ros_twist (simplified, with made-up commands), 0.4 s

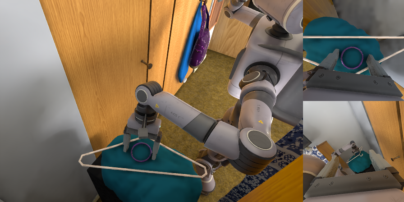R 271 -1 1371, 20 98 -7, 91 -21 -35, 94. L 289 602 1059, -12 36 -92, 96 29 -1, 86. Camera 126 854 1642, 32 -59 -74, -85 -53 5

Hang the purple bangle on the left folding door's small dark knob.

right_twist: {linear: {x: 0.000, y: 0.000, z: 0.000}, angular: {x: 0.00, y: 0.00, z: 0.00}}
right_gripper: {position: 0.094}
left_twist: {linear: {x: 0.000, y: -0.001, z: -0.010}, angular: {x: -0.01, y: 0.00, z: 0.00}}
left_gripper: {position: 0.065}
